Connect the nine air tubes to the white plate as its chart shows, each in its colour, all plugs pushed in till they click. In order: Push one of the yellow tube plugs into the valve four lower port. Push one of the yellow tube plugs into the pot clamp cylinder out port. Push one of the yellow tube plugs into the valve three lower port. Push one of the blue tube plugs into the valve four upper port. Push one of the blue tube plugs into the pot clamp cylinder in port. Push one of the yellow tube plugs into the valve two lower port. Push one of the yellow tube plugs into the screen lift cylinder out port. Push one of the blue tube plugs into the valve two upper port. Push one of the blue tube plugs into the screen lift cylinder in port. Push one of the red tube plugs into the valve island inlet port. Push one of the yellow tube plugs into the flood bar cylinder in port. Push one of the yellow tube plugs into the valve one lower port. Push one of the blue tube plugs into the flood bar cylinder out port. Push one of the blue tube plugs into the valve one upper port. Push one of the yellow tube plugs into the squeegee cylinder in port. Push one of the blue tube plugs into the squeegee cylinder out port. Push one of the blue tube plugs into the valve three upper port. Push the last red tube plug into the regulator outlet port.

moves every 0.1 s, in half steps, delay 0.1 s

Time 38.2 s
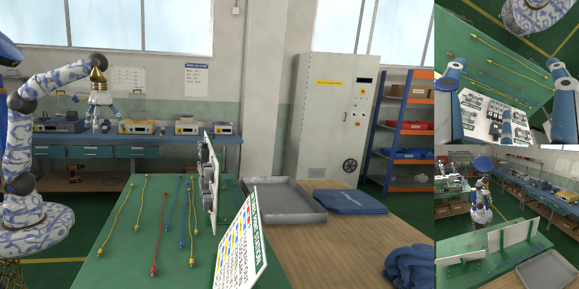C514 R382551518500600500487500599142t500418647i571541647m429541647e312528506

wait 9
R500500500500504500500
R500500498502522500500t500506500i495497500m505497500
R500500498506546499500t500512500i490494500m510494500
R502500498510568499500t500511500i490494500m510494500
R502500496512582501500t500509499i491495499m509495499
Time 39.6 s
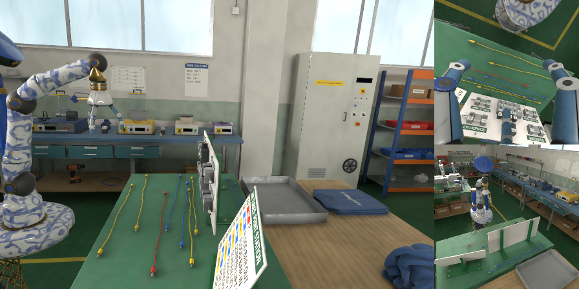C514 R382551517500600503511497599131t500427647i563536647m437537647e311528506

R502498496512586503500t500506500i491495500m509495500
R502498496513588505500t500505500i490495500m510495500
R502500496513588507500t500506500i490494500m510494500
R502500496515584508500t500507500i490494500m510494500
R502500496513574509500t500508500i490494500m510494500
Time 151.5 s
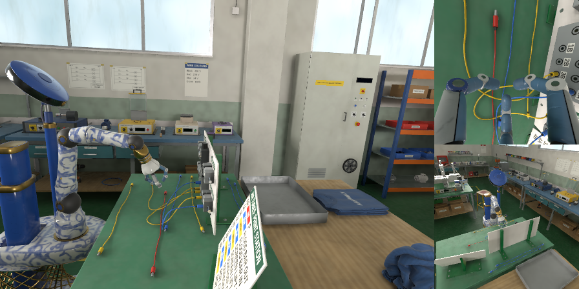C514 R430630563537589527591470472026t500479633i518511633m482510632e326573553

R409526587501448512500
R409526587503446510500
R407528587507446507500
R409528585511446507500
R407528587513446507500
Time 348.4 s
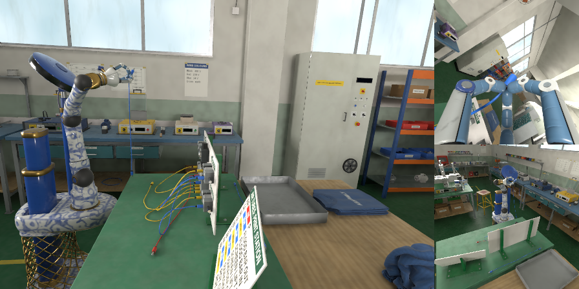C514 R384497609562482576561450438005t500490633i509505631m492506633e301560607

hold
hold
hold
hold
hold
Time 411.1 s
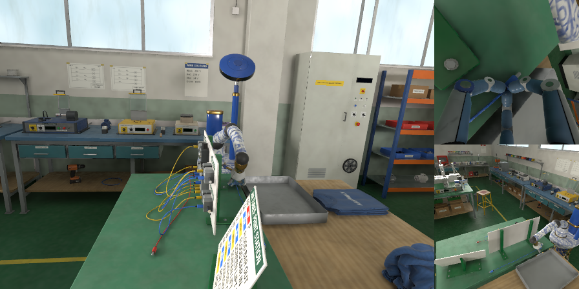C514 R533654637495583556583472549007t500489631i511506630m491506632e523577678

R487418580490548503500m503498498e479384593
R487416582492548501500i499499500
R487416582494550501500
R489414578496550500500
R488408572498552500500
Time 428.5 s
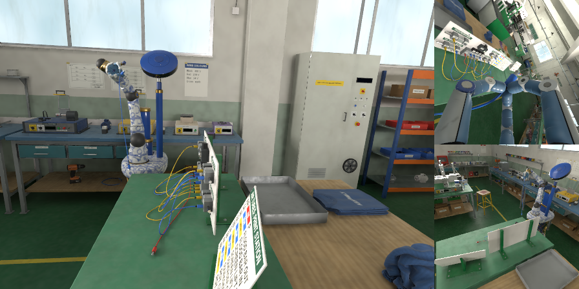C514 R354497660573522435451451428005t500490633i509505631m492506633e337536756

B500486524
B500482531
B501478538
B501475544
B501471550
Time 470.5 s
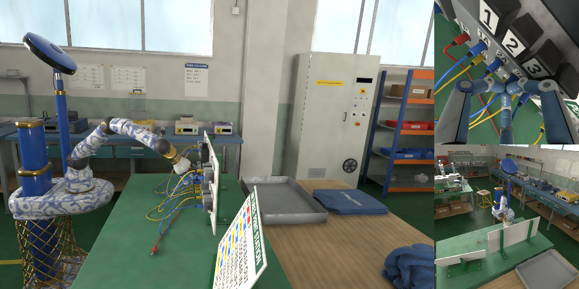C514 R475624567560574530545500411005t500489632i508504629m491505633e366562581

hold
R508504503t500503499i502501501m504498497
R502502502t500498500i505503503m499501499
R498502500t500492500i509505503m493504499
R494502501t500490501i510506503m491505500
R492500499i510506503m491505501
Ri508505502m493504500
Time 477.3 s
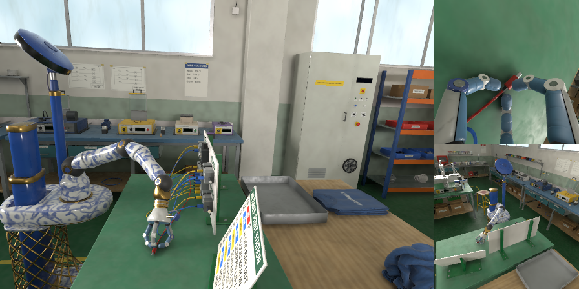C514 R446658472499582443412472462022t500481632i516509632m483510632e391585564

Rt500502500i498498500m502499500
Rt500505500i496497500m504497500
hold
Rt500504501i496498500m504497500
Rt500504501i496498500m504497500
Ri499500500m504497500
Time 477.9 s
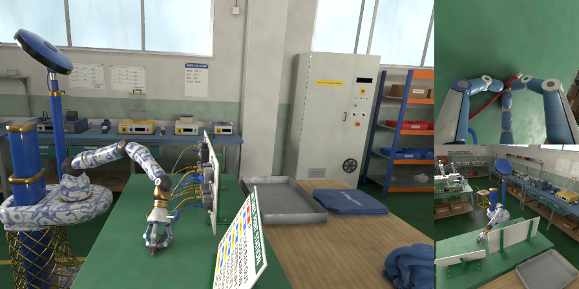C514 R446658472499582443412472462014t500485632i513507633m488508633e391586563

Rt500504500m504497500
Rt500505500i500501500m504497500
R500504500t500505500m500500499
Rt500502499i497499499m503498498
Rt500504497i493496497m506495496
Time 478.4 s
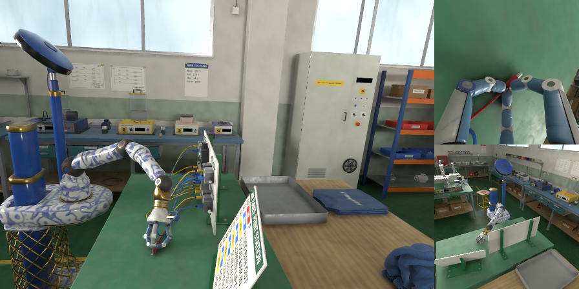C514 R446658472498582442412471462009t500490634i514508633m491506634e391586564

Rm506495496
hold
hold
R490488503502498500500
R475472511502496500500
R443462529504492502500t500504497m506496496
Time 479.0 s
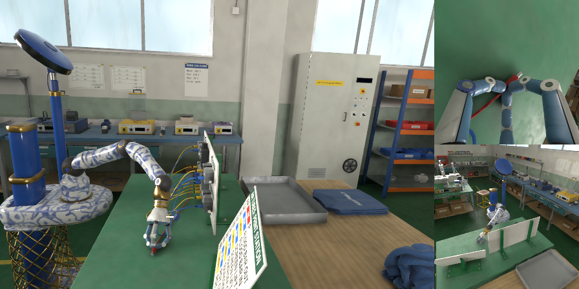C514 R445657473499582443413471461005t500490633i510506631m491506633e391584564

R415464546504488502500m507495495
R396464556506486501500m506496496
R392466559506486503500
R395466563508484503500
R399462568508480503500
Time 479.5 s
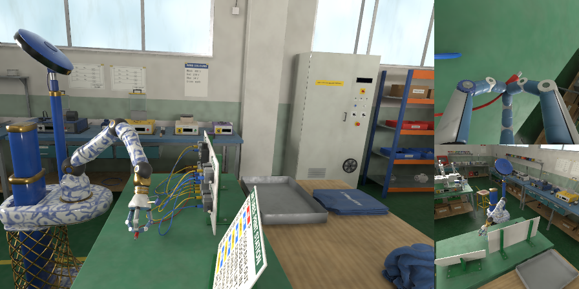C514 R424648484505584446418473450003t500491633i507504630m492506633e376560576

R408458577509478505500
R417458584511474505500
R433462582510474503500
R450468572508476503500i500500501m505496497
R468478556506480503500
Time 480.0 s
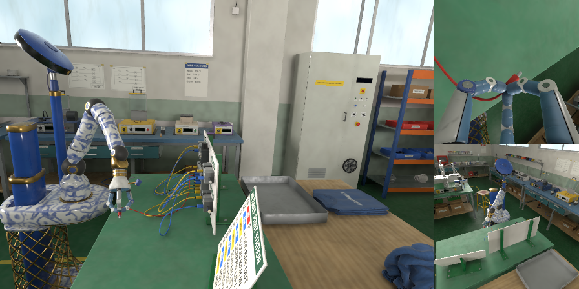C514 R401637505515587454431476431002t500491633i507504630m492506633e343539583

R481482544504484502500
R487476558506478501500e383488413
R493464577506470499500e368502388
R512448587504462496500e389514408
R535444595504456496500
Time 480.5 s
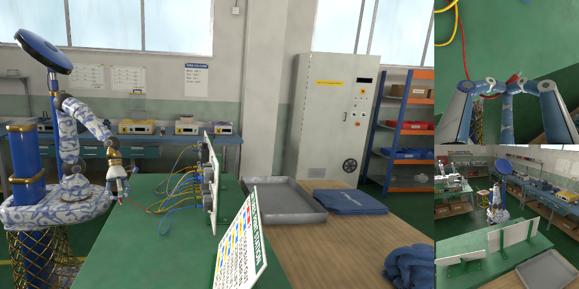C514 R396630521525589462448479417002t500491633i507504630m493506634e313534566

R559444592504454496500
R576446582503454494500
R587450576501456492500e532498496
R593452572499460490500e545496505
R594452568497460488500
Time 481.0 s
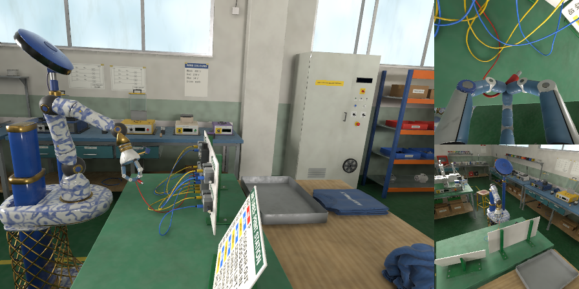C514 R412616545542588477484482403002t500491633i507504630m493506634e308536558

R596452567496460486500
R594452566496462486500e551496524
R590454562494464485500e550502514
R590454562492464485500e552506496
R592454564492466483500e557514473
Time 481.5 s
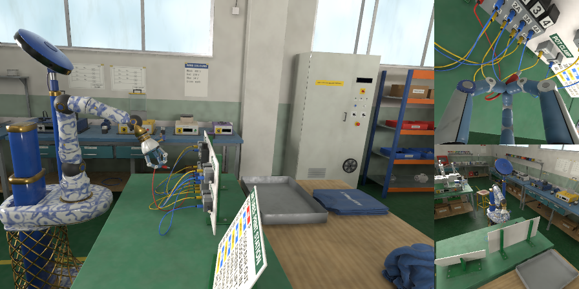C514 R436604563556582490516478404002t500491633i507504630m493506634e322535564

R594458562492468483500
R591464556492470483500
R580474543492476485500
R563488525495486489500
R544494513497494492500
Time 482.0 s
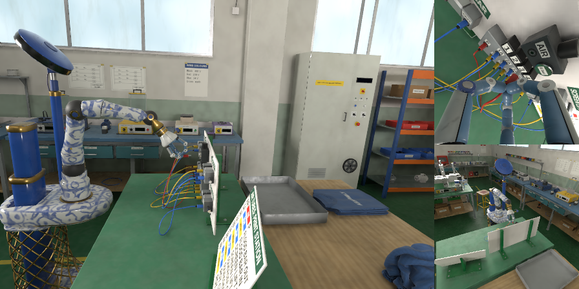C514 R459595578567575502538468413002t500491633i507504630m493506634e339541555

R525496507499496494500
R512496503t500503498i501501501m504496497
hold
hold
hold
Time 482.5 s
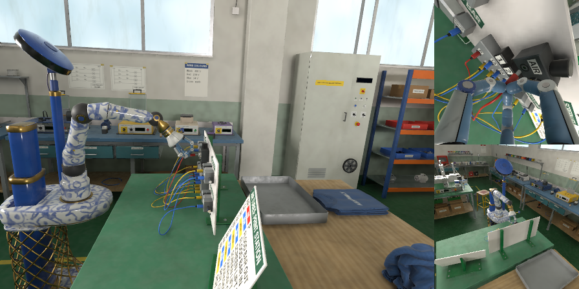C514 R466594580569572503540465415002t500491633i508504630m493506634e345544554

hold
R508490499499500508500
R516484498498500514500
R518494498497500512500
R516504498
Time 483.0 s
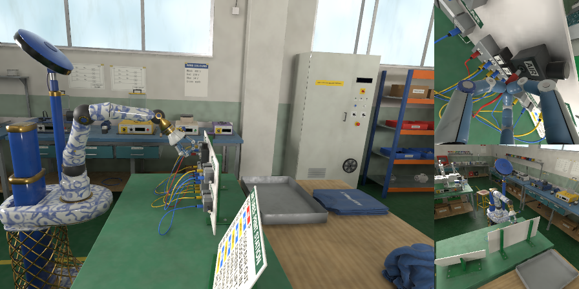C514 R467593579566575503542467416003t500491633i508504630m493506634e349545553

R514504498500500500500
R514502498
R508498501
hold
Rt500504498
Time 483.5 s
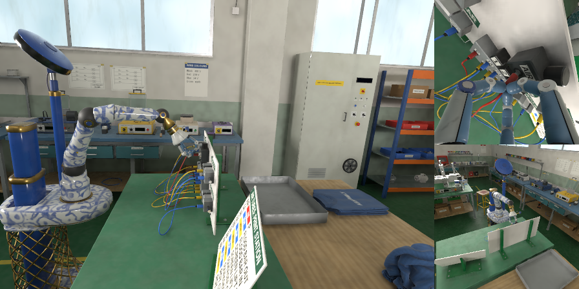C514 R470593579564577503543467416003t500491633i508504630m493506634e353548553

Ri499500500m505495496
hold
hold
R512502503
R521504504
R523506503
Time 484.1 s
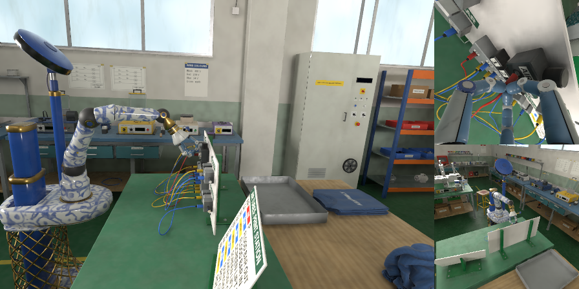C514 R471593579564577503543467416002t500490633i507504630m493506634e354548553

R524504501
R524504501
R518504500
hold
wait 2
R510506499t500504498i502501501m505497496
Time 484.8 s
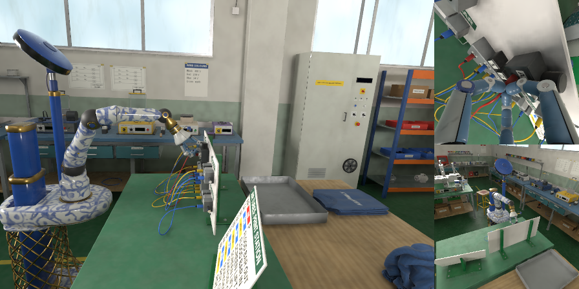C514 R473593580564577503543467416003t500489633i506504629m491505634e357550553

R502504498t500498499i506503502m499500498
R498504498t500492500i510506503m493504499
R494502499t500490500i511506503m490505499
R494500499t500491501i511507504
R494500499t500496500i506504502
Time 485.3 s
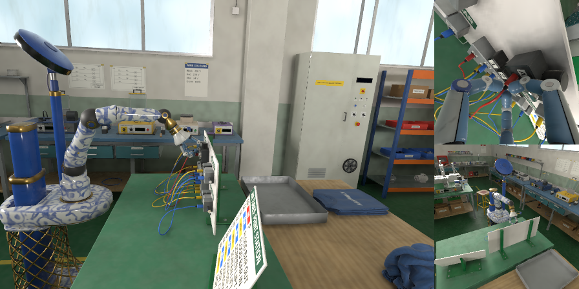C514 R472593579564577503543467416016t500483632i513508631m487508632e355549553

hold
Ri503502501
hold
Ri501500500
R496496500t500497500i504502500m498501500
R470488499502496498500t500491500i509505500m493504500
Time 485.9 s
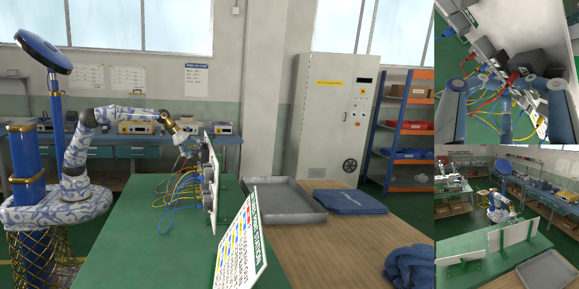C514 R471593579564577503543467416027t500479632i519511632m482511632e354548553

R439478499503492494500t500487503i513507504m488507504
R420476501503490492500t500487508i514508511m485509511e402456505
R412480504505488489500t500486512i512507512m487508512e391458513
R408486505505486489500t500490510e391474495
R404488503505484489500e400500455
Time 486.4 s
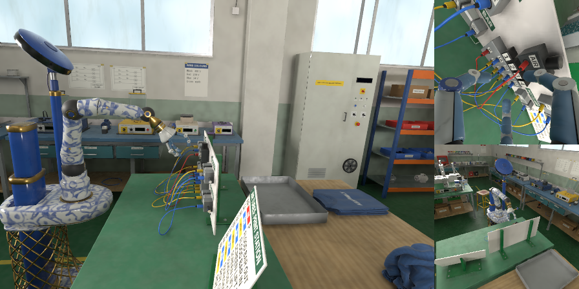C514 R454588580570571510547466418066t500460642i536521643m465521643e334540554

R400486504505484487500i500500501e397516431
R392482503504484485500m500500501e391526432
R385484501504484485500e385538431
R387488497505486487500e389550432
R403494493503488490500e409554442
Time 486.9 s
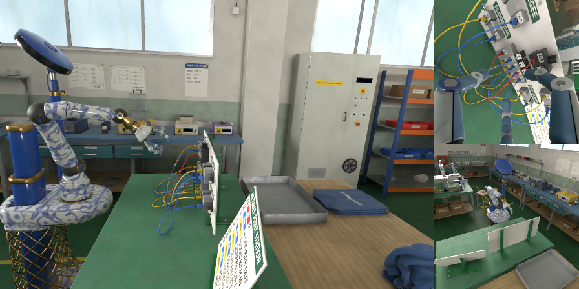C514 R426585581576561522552462424070t500457646i537522645m463522645e305544540

R431500494501492494500e437546459
R468500498e471524479
hold
hold
hold
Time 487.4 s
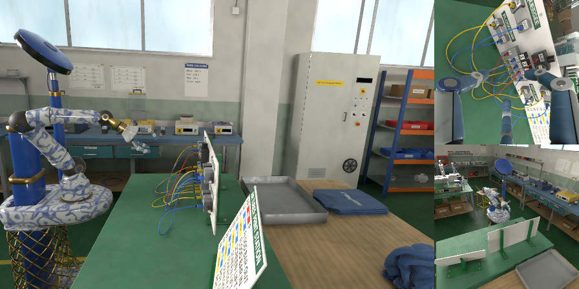C514 R414584580578557525554460426070t500457646i537522645m463522646e291552532

hold
hold
hold
hold
hold
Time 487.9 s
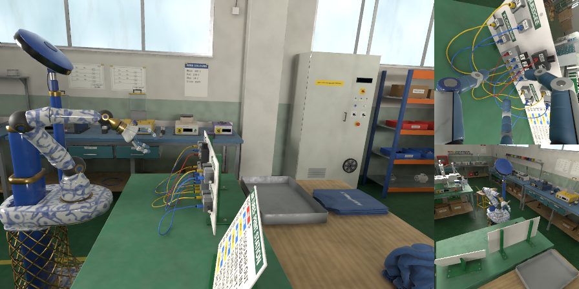C514 R414584580578558526554460426070t500457646i537522645m463522646e291552532

hold
hold
hold
hold
hold
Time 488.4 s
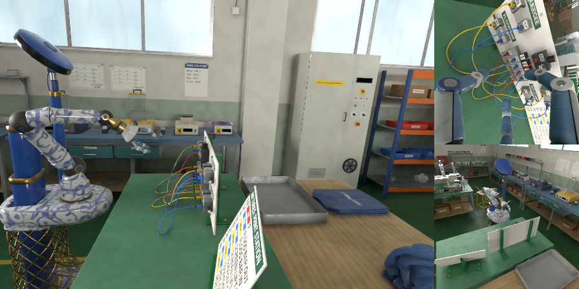C514 R414584580578558526554460426070t500457646i537522645m463522646e291552532

done
